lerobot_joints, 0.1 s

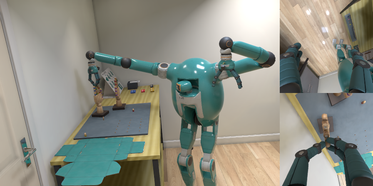R joints 80 98 -51 43 90 -110 -131, 350 -709 1134, 2 2 -100, -13 99 2, 2, tips 0 -10 144, 12 8 145, -12 10 145. L joints 95 92 -50 107 -65 113 -45, 367 350 1177, 0 -1 -100, 0 -100 1, 126, tips 0 75 145, 12 -74 147, -12 -74 147. Torso joints 475. Base. Camera 1791 761 1560, -79 -56 -26, -56 82 -11
{"right_j1.pos": 79.7, "right_j2.pos": 97.8, "right_j3.pos": -51.5, "right_j4.pos": 42.9, "right_j5.pos": 90.1, "right_j6.pos": -109.8, "right_j7.pos": -130.5, "right_grip.pos": 1, "right_thumb_x.pos": 0.0, "right_thumb_y.pos": -9.6, "right_thumb_z.pos": 144.3, "right_index_x.pos": 11.5, "right_index_y.pos": 8.4, "right_index_z.pos": 144.7, "right_middle_x.pos": -11.5, "right_middle_y.pos": 9.7, "right_middle_z.pos": 145.3, "left_j1.pos": 94.8, "left_j2.pos": 92.2, "left_j3.pos": -50.0, "left_j4.pos": 107.2, "left_j5.pos": -64.9, "left_j6.pos": 112.6, "left_j7.pos": -45.2, "left_grip.pos": 100, "left_thumb_x.pos": 0.0, "left_thumb_y.pos": 75.1, "left_thumb_z.pos": 145.4, "left_index_x.pos": 11.5, "left_index_y.pos": -74.1, "left_index_z.pos": 146.5, "left_middle_x.pos": -11.5, "left_middle_y.pos": -74.1, "left_middle_z.pos": 146.5, "t1.pos": 475.2, "forward.pos": 0.0, "left.pos": 0.0, "turn_left.pos": 0.0}

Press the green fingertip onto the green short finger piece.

{"right_j1.pos": 79.8, "right_j2.pos": 98.1, "right_j3.pos": -51.3, "right_j4.pos": 43.4, "right_j5.pos": 90.0, "right_j6.pos": -110.1, "right_j7.pos": -130.3, "right_grip.pos": 0, "right_thumb_x.pos": 0.0, "right_thumb_y.pos": 0.4, "right_thumb_z.pos": 140.3, "right_index_x.pos": 11.5, "right_index_y.pos": 1.4, "right_index_z.pos": 142.7, "right_middle_x.pos": -11.5, "right_middle_y.pos": 1.7, "right_middle_z.pos": 143.3, "left_j1.pos": 95.1, "left_j2.pos": 92.3, "left_j3.pos": -49.9, "left_j4.pos": 107.2, "left_j5.pos": -64.8, "left_j6.pos": 112.8, "left_j7.pos": -45.1, "left_grip.pos": 100, "left_thumb_x.pos": 0.0, "left_thumb_y.pos": 75.1, "left_thumb_z.pos": 145.4, "left_index_x.pos": 11.5, "left_index_y.pos": -74.1, "left_index_z.pos": 146.5, "left_middle_x.pos": -11.5, "left_middle_y.pos": -74.1, "left_middle_z.pos": 146.5, "t1.pos": 474.7, "forward.pos": 0.0, "left.pos": 0.0, "turn_left.pos": 0.0}
